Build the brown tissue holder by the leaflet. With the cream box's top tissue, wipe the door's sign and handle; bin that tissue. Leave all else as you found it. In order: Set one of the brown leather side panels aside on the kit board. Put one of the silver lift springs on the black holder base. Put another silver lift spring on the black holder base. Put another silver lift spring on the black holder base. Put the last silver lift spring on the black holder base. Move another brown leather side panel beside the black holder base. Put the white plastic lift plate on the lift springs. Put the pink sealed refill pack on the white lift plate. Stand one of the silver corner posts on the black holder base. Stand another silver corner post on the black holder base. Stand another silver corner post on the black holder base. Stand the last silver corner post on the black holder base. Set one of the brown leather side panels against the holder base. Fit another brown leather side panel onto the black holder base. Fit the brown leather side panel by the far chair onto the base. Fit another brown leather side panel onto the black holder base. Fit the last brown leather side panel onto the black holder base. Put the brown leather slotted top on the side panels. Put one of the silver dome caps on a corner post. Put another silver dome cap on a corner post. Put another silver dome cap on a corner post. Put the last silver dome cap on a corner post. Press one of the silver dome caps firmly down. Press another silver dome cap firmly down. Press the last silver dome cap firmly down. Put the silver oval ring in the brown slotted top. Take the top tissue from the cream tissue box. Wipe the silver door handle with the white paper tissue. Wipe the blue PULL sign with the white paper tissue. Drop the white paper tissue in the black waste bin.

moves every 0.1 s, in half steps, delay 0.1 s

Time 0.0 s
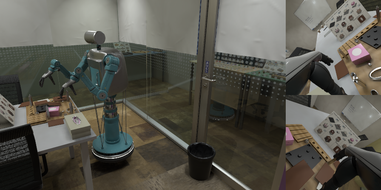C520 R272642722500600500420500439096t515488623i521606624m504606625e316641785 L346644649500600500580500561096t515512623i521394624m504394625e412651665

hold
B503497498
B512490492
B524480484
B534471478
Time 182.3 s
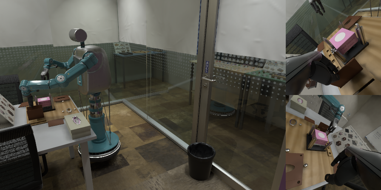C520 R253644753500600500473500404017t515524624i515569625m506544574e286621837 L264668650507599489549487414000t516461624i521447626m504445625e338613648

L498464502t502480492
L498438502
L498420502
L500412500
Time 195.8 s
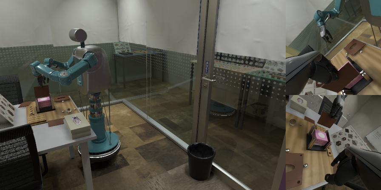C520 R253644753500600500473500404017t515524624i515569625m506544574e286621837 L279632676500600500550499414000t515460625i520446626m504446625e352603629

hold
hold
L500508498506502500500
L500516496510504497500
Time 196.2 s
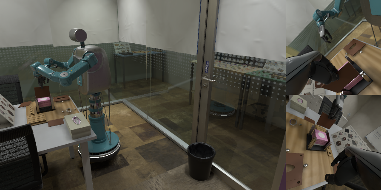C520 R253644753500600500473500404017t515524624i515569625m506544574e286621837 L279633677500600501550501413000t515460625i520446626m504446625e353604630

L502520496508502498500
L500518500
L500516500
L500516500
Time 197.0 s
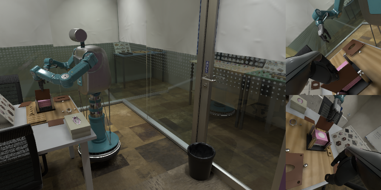C520 R253644753500600500473500404017t515524624i515569625m506544574e286621837 L279640677501600505549504413000t514460625i519447626m504446625e354607631

hold
hold
hold
hold
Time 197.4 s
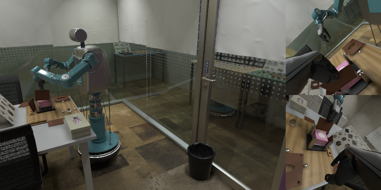C520 R253644753500600500473500404017t515524624i515569625m506544574e286621837 L279641677501600505549504413000t514460625i519447626m504446625e354608631

hold
hold
hold
hold
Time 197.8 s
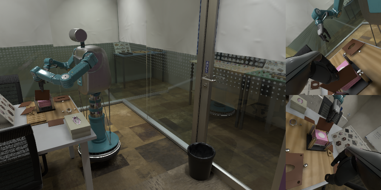C520 R253644753500600500473500404017t515524624i515569625m506544574e286621837 L279641677501600505549504413000t514460625i519447626m504446625e354608631

hold
L500494500
L500484500
L498478500e496484494
L498480500
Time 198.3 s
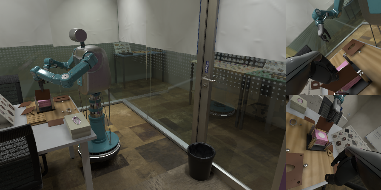C520 R253644753500600500473500404017t515524624i515569625m506544574e286621837 L280639677501600505549504413000t514460625i519447626m504446625e354606630

L498486500
L500494500
hold
hold
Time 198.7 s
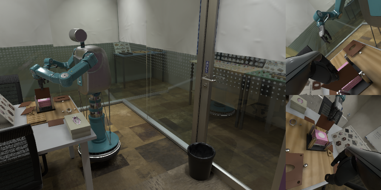C520 R253644753500600500473500404017t515524624i515569625m506544574e286621837 L279636677501600505549504413000t514460625i519447626m504446625e353605630

L498504500504500492500
L498508498505498484500
L496508500505498480500
L498508500503496482500
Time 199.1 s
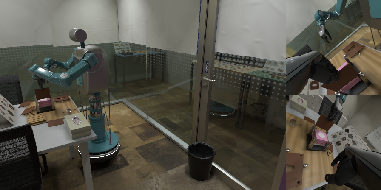C520 R253644753500600500473500404017t515524624i515569625m506544574e286621837 L279637676507600507550502413000t514460625i519447626m504446625e351605631

L500506500501498490500
L500502500
hold
hold
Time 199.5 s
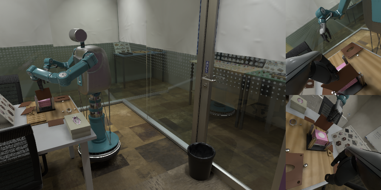C520 R253644753500600500473500404017t515524624i515569625m506544574e286621837 L279638677515598509551500414000t514460625i519447626m504446625e349605633

L502498500495498512500
L504498502491496523500
L504500500
L502502500498500506500
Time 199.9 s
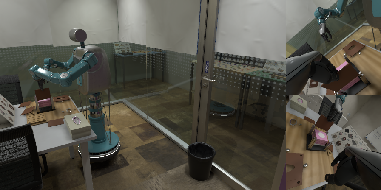C520 R253644753500600500473500404017t515524624i515569625m506544574e286621837 L279638677505600505552501415000t514460625i519447626m504446625e352605631

L498506500
L500510500
L500512500
L500512500
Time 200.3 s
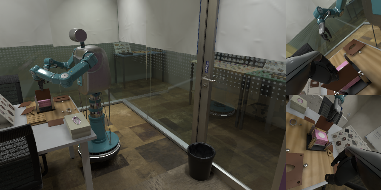C520 R253644753500600500473500404017t515524624i515569625m506544574e286621837 L279640676504600505552502415000t514460625i519447626m504446625e353607630

Lm500505498
hold
L500500500
hold
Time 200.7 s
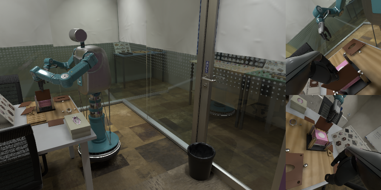C520 R253644753500600500473500404017t515524624i515569625m506544574e286621837 L279641677504600505552502414000t514460625i519447626m504445625e353607631

L500502500
L500516500
L502532500500498502500
L502540500
L502542500498500504500
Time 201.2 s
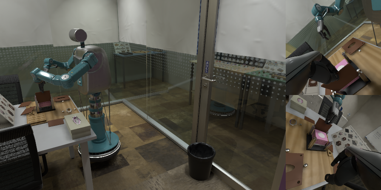C520 R253644753500600500473500404017t515524624i515569625m506544574e286621837 L279645677504600505552502415000t514460625i519447626m504445625e354609631

L500540500
L500540500
L500540500500498500500
L500542500
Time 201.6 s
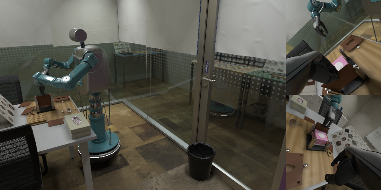C520 R253644753500600500473500404017t515524624i515569625m506544574e286621837 L279654676502600504552502415000t514460625i519447626m504445625e356612632

L500540500
L500538500
L500522502
L500508500
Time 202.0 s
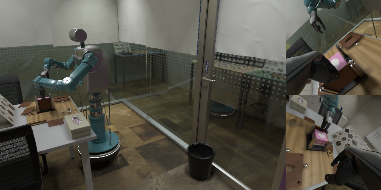C520 R253644753500600500473500404017t515524624i515569625m506544574e286621837 L280662677502600504553502415000t514460625i519447626m504445625e357616634

hold
hold
L500500500t501489496i500508497m500503498
Lt501500500i500501500m500501500
Lt500501500i500499500m500499500
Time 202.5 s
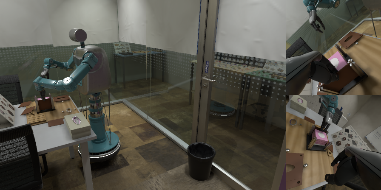C520 R253644753500600500473500404017t515524624i515569625m506544574e286621837 L279663677502600504553502415000t514461625i519446626m504445625e357617634

Lt500501500i500499500m500498500
Lt500501500i500498500m500497500
Lt500502500i500497500m500497500
Lt500508499i500492499m500493500
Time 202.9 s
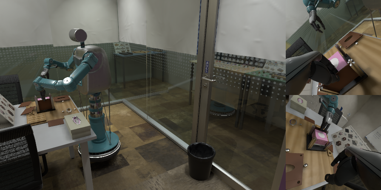C520 R253644753500600500473500404017t515524624i515569625m506544574e286621837 L279663677502600504553502415004t514463625i519444626m504443626e357617634

Lt501506499i501493499m500495500
Lm500497500
Lt501501500i501499500
Li501500500
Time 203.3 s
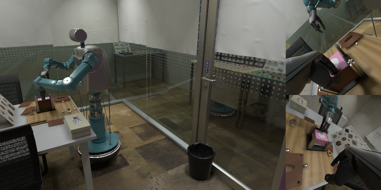C520 R253644753500600500473500404017t515524624i515569625m506544574e286621837 L279663677502600504553502415016t515469624i521438625m504437626e357617634

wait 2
L500474500
L504448496500498500500e501474484
L525444477498486500500
L550458455498470500500
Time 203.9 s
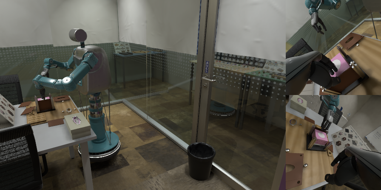C520 R253644753500600500473500404017t515524624i515569625m506544574e286621837 L280657676502600504553502416016t515469624i521438625m504437626e357614632

L567470438498460500500
L572478432498456500500
L574480430498454500500
L574480430498454500500
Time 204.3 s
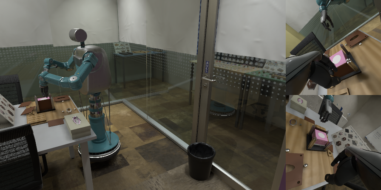C520 R253644753500600500473500404017t515524624i515569625m506544574e286621837 L292650664501600502574501433016t515469624i521438625m504437626e375609623

L574480432498454500500
L570482434498456500500
L557486445498464500500
L544488458498474500500
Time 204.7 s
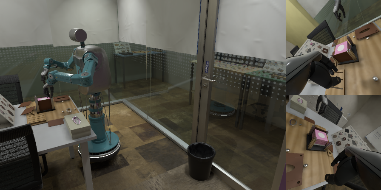C520 R253644753500600500473500404017t515524624i515569625m506544574e286621837 L308646650499600501592501461016t515469624i521438625m504437626e398600618

L525494477500486498500
hold
hold
L498500500498500500500
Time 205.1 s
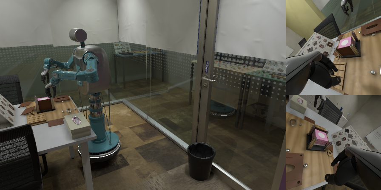C520 R253644753500600500473500404017t515524624i515569625m506544574e286621837 L314644644500600500596500473016t515469624i521438625m504437626e406595618

hold
L500500500500500500500
hold
hold
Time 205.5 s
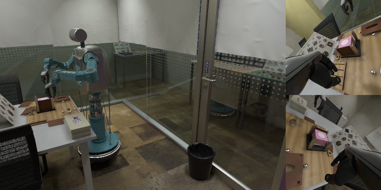C520 R253644753500600500473500404017t515524624i515569625m506544574e286621837 L314644644500600500596500473016t515469624i521438625m504437626e406595618

hold
R500498500 L500498500
Re492506500 Le500502496
Re486514499 L500498500e500508494
Re482520499 Le500518494
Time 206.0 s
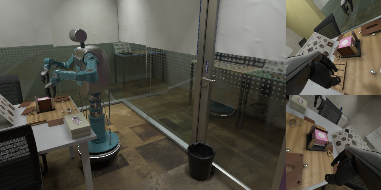C520 R253644753500600500473500404017t515524624i515569625m506544574e285623837 L314644644500600500596500473016t515469624i521438625m504437626e406596617

Re480520497 Le500520494
Re480524495 Le498522494
Re478524495 Le498524494
Re478522495 Le496524494
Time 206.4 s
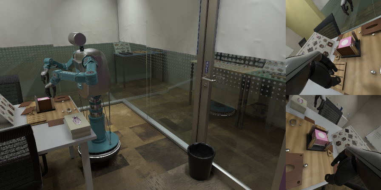C520 R253644753500600500473500404017t515524624i515569625m506544574e281628837 L314644644500600500596500473016t515469624i521438625m504437626e406600616

R500500500e480520495 L500500500e498522494
R500502500e486516495 L500500500e498518496
Re490512497 L500502500e498514496
hold
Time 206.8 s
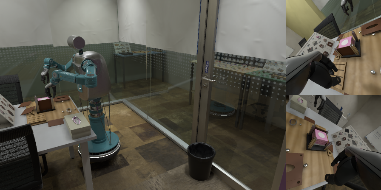C520 R253644753500600500473500404017t515524624i515569625m506544574e277631836 L314644644500600500596500473016t515469624i521438625m504437626e405604615

hold
hold
hold
hold
hold
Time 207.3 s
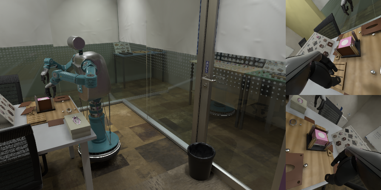C520 R253644753500600500473500404017t515524624i515569625m506544574e277631836 L314644644500600500596500473016t515469624i521438625m504437626e405605615

Rt500497501i499506500m500500502
Rt500480502i500523499m499505515
Rt499461496i500542492m497534537
Rt500450485i502550483m496564536
Rt500460482i504534486m497577517
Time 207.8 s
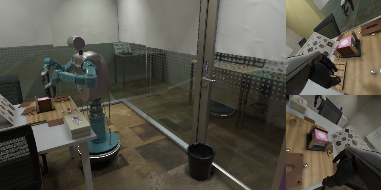C520 R253644753500600500473500404050t515506626i515591624m505550593e277631836 L314644644500600500596500473016t515469624i521438625m504437626e405605615

Rt500476485i506521488m501553499
Rt500490491m502525494
Rm502510495
Rt500501500i501499501m500502500
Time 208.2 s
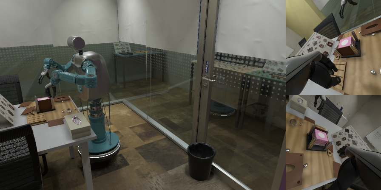C520 R253644753500600500473500404096t515465608i521629608m504625611e277631836 L314644644500600500596500473016t515469624i521438625m504437626e405605615

R497494488502506500500t500507507i500492507m500495506
R492486468504514498500t500511509i500488510m500489509
R485496439506528496500t500510508i500487509m500488509
R477518413510540495500t500509505i500486509m500488508
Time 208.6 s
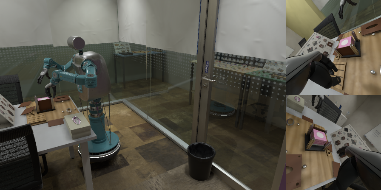C520 R252643749501600502466502406096t515472614i521621615m504620616e272632827 L314644644500600500596500473016t515469624i521438625m504437626e405605615

R474530397512548495500t500506503i500488507m500489507
R476532393510550495500t500504502i500496503m500495503
R476534393510550495500t500503502i500496502m500496502
R474534393510550495500t500505503m500498501
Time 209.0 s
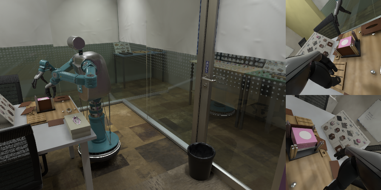C520 R247649728507599508437511423096t515480618i521609622m504610624e265636800 L314644644500600500596500473016t515469624i521438625m504437626e405605615

R474534393512550497500t500504503i500498501m500499500
R474536393512548497500t500501500i500495502m500497501
R474536393510548495500t500502501i500499500m500499500
R474538395510550495500t500505501i500499500e510456383
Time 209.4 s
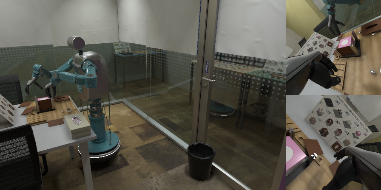C520 R241656705515598513414520452096t515484621i521605624m504607625e266634773 L314644644500600500596500473016t515469624i521438625m504437626e405605615

R477540403510546497500t500511503i500496501m500498500e510440393
R477544413508542498500t501499499i500503499m500501500e524442399
R484554433506532498500t500498499i500502499m500501500e531456414
R490570457502520500500t500497500i500503499e527474444
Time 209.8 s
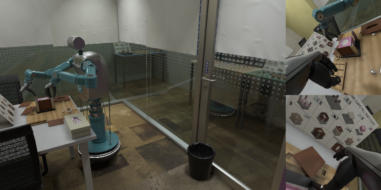C520 R237664686523596515405525483096t515489622i521605624m504606625e270622751 L314644644500600500596500473016t515469624i521438625m504437626e405605615

R493574478500510502500e518490471
R496570492e509500487
R500552500498502500500t500500501e504504498
R500526500e500504502
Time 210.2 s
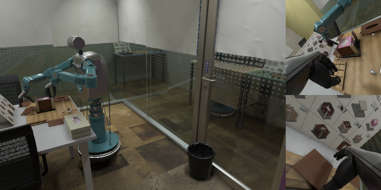C520 R236677682524596515404525490096t515487623i521607623m504607624e273620746 L314644644500600500596500473016t515469624i521438625m504437626e405605615

hold
hold
hold
hold
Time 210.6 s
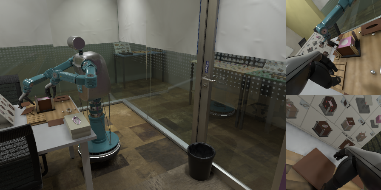C520 R236680682524596514404525490096t515487623i521607623m504607624e273620747 L314644644500600500596500473016t515469624i521438625m504437626e405605615

R500504502
R504518502
R508532504e498506504
R508532504e498504506
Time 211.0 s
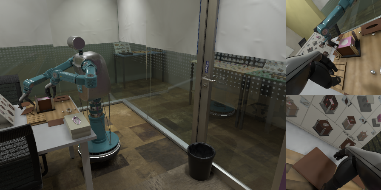C520 R237684682524596514404525490096t515487623i521607623m504607624e273622747 L314644644500600500596500473016t515469624i521438625m504437626e405605615

R504524504e500502504
R504516504
hold
hold
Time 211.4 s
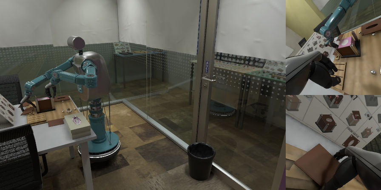C520 R237688683524596513404525490096t515487623i521607623m504607624e273622747 L314644644500600500596500473016t515469624i521438625m504437626e405605615

hold
Rt500505502i500497502m500496501
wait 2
Rt500504501i500497501m500495500
Ri500501500m500499500
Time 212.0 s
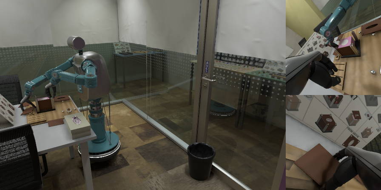C520 R237688683524596513404525490096t515491624i521605625m504603625e273622748 L314644644500600500596500473016t515469624i521438625m504437626e405605615

Rt500507502i500498501m500498501
Rt500512503i500495502m500497501
hold
Ri500494502m500495500
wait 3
